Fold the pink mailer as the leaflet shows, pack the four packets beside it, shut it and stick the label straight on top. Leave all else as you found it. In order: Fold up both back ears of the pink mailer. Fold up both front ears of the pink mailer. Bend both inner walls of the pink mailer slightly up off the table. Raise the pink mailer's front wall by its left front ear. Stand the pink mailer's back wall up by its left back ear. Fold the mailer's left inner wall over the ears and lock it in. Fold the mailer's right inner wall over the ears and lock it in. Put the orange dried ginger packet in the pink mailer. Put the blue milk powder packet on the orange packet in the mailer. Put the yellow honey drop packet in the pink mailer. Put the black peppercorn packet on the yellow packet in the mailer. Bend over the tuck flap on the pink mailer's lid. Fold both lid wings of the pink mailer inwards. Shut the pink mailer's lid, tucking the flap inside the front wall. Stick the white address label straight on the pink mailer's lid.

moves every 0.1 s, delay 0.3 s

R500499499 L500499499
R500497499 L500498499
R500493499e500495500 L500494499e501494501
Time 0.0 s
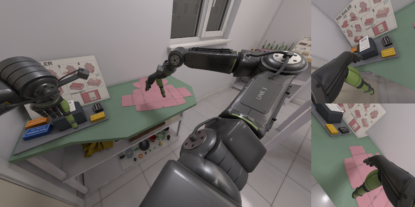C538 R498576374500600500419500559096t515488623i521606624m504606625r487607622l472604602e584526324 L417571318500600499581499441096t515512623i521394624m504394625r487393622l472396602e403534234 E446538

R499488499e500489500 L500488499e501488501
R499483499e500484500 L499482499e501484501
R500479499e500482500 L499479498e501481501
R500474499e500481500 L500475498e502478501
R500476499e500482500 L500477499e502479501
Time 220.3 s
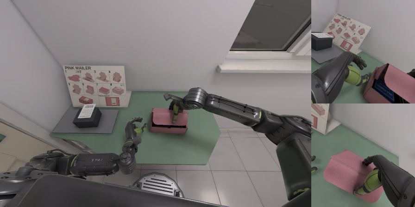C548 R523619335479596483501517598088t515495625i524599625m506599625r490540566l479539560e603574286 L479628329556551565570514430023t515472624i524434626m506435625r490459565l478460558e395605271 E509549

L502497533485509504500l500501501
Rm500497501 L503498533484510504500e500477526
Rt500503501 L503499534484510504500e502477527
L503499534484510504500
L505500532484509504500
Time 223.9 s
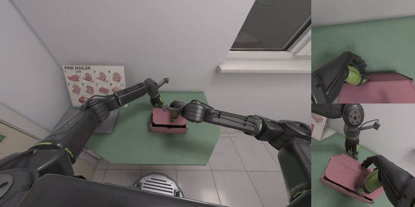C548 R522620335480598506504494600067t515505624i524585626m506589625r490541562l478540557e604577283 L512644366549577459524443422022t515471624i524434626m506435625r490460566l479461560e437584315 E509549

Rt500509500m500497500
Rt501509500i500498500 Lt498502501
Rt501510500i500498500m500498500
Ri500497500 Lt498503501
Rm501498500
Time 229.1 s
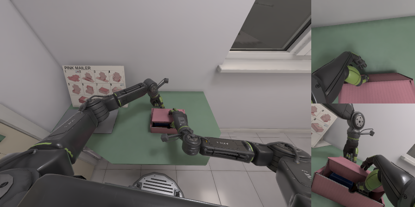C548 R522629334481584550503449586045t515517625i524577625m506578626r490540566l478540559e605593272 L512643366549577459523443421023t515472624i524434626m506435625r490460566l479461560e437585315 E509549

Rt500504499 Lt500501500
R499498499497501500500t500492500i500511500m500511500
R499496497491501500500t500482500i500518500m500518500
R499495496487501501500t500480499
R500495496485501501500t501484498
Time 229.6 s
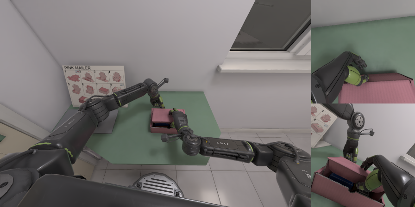C548 R522629334481585549504451587050t515514625i524579626m506580626r490540566l478540559e605593272 L512643366549577459523443421023t515472624i524434626m506435625r490460566l479461560e437585315 E509549

R499496496485500501500t501488498r500501500
R499496497486500501500t500494499 Lt500499500
R500496497487500501500t500503501e499486510 L493492503
R500498497488500500500t500506501 L482480511
R499500496489500500500t500506501 L470470513
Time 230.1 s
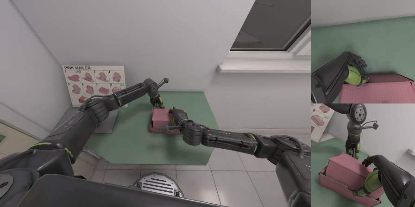C548 R522628332480595524505476597088t515492623i524595625m506595626r490540566l478540559e605587277 L512643366549577459523443421024t515473624i524434626m506435625r490460566l479461560e437585315 E509549

R498503494491500500500 L461468505
R499507493492500500500m500497500 L456468498
R499508494494500501500 L455468494
R499508494495500501500m500493500 L455469492e461485490
R499509493496500500500m500492501 L455471489
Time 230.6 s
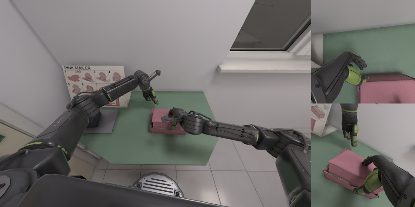C548 R522628329480598507505494600085t515498624i524595625m506600625r490540566l478540559e605584280 L496630370549577459523444421023t515472624i524434626m506435625r490460566l479461560e423579314 E509549

R500509494497499500500m500491501 L455472486
R500508495m500491501 L456471485
R500507497499500500500 L467478488
R500506498 L484489494
R501504498
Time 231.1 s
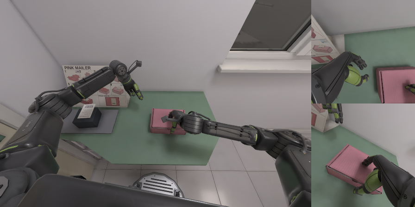C548 R522632327479598502505499600082t515498624i524595625m507595625r490540566l478540559e605585279 L471614364549577459523444421023t515472624i524434626m506435625r490460566l479461560e402572306 E509549

L502499500500501500500
hold
Rm499498501
L500499498
R503495498499498500500t500512500i500488500m499487500
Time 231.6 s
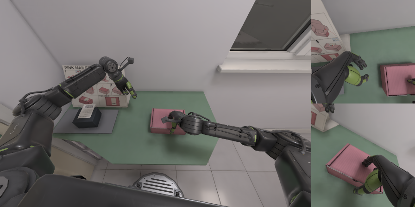C548 R522633327479598502505499600081t515498624i524595625m507593625r490540566l478540559e605585279 L467611363549577459522443421023t515472624i524434626m506435625r490460566l479461560e399570304 E509549

R507481499499495499500m500488500
R513474502501490498500t500512500i500489500m500488500
R519482504502485497500t500511500i500489500m500488500e521475491
R522491504502482497500t500511500i500488500m500488500
R523495504501482497500t500510500i500488500m500488500
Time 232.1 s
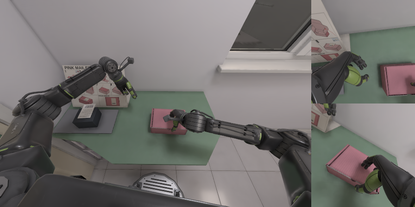C548 R525627327481598501497499600058t515509624i524584625m506581625r490540566l478540559e609580278 L467611362549577459522443421023t515472624i524434626m506435625r490460566l479461560e399571304 E509549

R523495504501482497500t500510500i500487500m500488500l501499500
R523495504502482497500t500510500i500487500m500488500
R523495504502482497500t500510500i500488500m500494500
R523495504502482497500t500511500i500493500m500495500
R523495505502482496500t500504499i500497499m500496499
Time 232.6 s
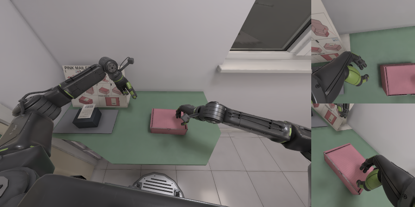C548 R537624330487599498463497593024t515524625i524565626m506562626r490540566l479539559e619570270 L467611362549577459522443421023t515472624i524434626m506435625r490460566l479461560e399571304 E509549

R522495504502482496500t501515495i499491497m499490496r500500498l500501498
R522495504502481497500t500503499i500498499m500498499r499500500l500501500
R522495504502481497500t501512497i499494498m500496498r500500499l500500499
R522495504502482496500t499496502i500504501m501505502r500500501l500500501
R522495503502482496500t500501500i500500501m500500501
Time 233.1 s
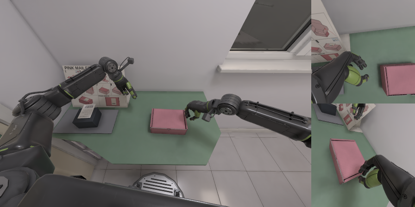C548 R549621333494600498434497575000t516540622i523553624m506553623r490540565l479539558e624563265 L467611362549577459522443421023t515472624i524434626m506435625r490460566l479461560e399571304 E509549

R517496502501485497500t501507498i499497499m500497499r500501498l500500498
Rt500497502i500502501m500502501r500500501l500500501
R501499499r500500501
Rt499494502i501504501
hold
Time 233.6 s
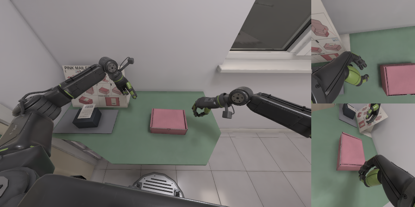C548 R559620335499600500416499554000t516542622i523553624m506553624r490541564l479539558e624561264 L467611362549577459522443421023t515472624i524434626m506435625r490460566l479461560e399571304 E509549

Lt500501500i500498500
Lt500509502i499488502m499508494
Lt500524502i497474502m499521476
Lt500534500i496467499m500522459
Lt500531497i493473496m501512462
Li494485496m501501475
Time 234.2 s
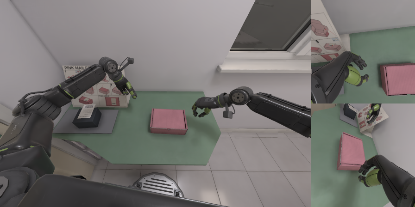C548 R559620335500600500416500554006t515536624i524557625m506557625r490540566l478539560e625561263 L467611362549577459522443421028t515477625i523427627m506440622r490460566l479461560e399571304 E509549

Lm500499489
Lm500500495
Lm500500497
L493499500t501489501i500511501
L482499500500501501500
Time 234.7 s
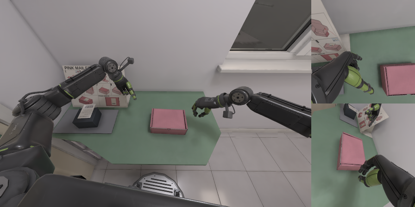C548 R559620335500600500416500554006t515536624i524557625m506557625r490540566l478539560e625561263 L467611362549577459522443421071t515511623i515395624m506456576r490460566l479461560e399571304 E509549

L473499500501501502500t500486501i500515501
L471499500501501503500t500488500i500513500
L471499500501501503500t500488500i500514500
L471499501501502502500t500488500i500512500
L471499501501502502500t500489500i500512500
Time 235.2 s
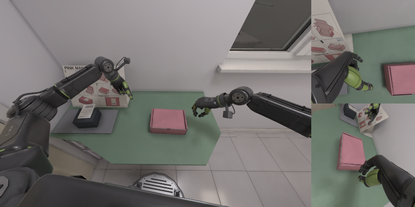C548 R559620335500600500416500554006t515536624i524557625m506557625r490540566l478539560e624561263 L460611363547578459523444420054t516500624i515407625m506456574r490460566l479461560e396570302 E509549

L471500500501501503500t500490500i500512500
L472500500501501503500t500491500i500505500
L472500501501502502500t500492500i500504500e492494493
L471501501501502502500t500497499i500505499l500500499
L471502500501501502500t501486497i502518496m500500498r500500498l500499498
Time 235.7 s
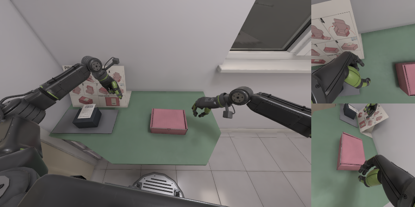C548 R559620335500600500416500554006t515536624i524557625m506557625r490540566l478539560e625561264 L442612364542581459523447418024t515481625i515429625m506456574r490460566l479461560e389568296 E509549

L472503500500501502500t500495499i500505499m501500500r500500499l501500500
L472503500500501502500t501485497i501511497m500500498r500500498l501500498
L472504500501501502500t499505501i498491502m500500501r500500501l500500501
L473505501501501502500l500500501
L473505501501501502500t499509502m500500502
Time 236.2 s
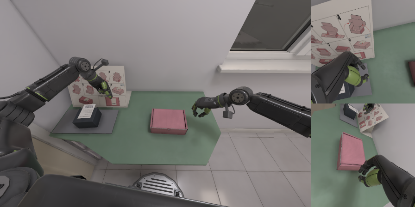C548 R559620335500600500416500554006t515536624i524557625m506557625r490540566l478539560e625561264 L426614365538583459523448417006t516469623i516440623m507456573r490460565l479461559e385566292 E509549

L473506500501501502500
L473507500501501502500
L473507500501501502500
L473507501501501502500
L474507501501501502500
